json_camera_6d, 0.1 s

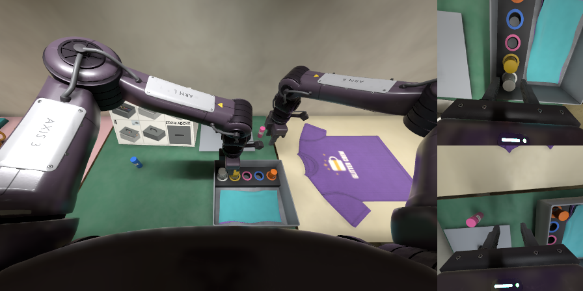R 238 -34 673, 0 57 82, 2 82 -57, 45. L 46 86 592, 0 57 82, 0 82 -57, 45. Base. Head 0 55. Camera 661, 0 -57 -82
{"right": {"position": [0.238, -0.034, 0.673], "rotation": [1.000, -0.013, 0.008, 0.015, 0.819, -0.574], "gripper": 0.045}, "left": {"position": [0.046, 0.086, 0.592], "rotation": [1.000, -0.001, 0.002, 0.002, 0.822, -0.570], "gripper": 0.045}, "base": [0.000, 0.000, 0.000], "head": [-0.001, 0.959]}

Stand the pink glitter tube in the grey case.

{"right": {"position": [0.237, -0.073, 0.701], "rotation": [1.000, -0.014, 0.008, 0.016, 0.823, -0.568], "gripper": 0.050}, "left": {"position": [0.046, 0.086, 0.592], "rotation": [1.000, -0.001, 0.002, 0.002, 0.822, -0.570], "gripper": 0.045}, "base": [0.000, 0.000, 0.000], "head": [-0.002, 0.959]}
